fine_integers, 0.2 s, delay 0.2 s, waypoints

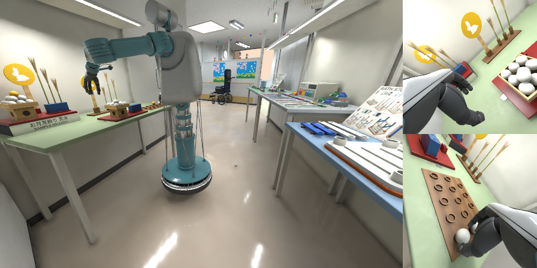R 285 -508 783, 0 0 -100, 98 18 0, 29, tips 15 16 125, 15 78 126, 6 43 74. L 536 187 953, 0 -1 -100, -94 35 0, 56, tips 15 -11 124, 21 -82 125, 4 -82 125. Base. Camera -155 1148 1036, 1 -93 -37, -100 -1 -1
28511,-50786,78299,20157,24067,-25,2929,1459,1620,12461,1509,7757,12575,640,4343,7431,53560,18678,95263,17820,-25778,88,5607,1531,-1075,12428,2087,-8193,12549,448,-8170,12496,0,0,0

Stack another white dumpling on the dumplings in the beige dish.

28511,-50786,77499,20099,24093,-34,2734,1464,1959,12461,1511,7460,12574,627,4372,7400,53627,18650,95327,17832,-25765,39,5649,1545,-1016,12423,2089,-8174,12549,454,-8162,12490,-2,12,0
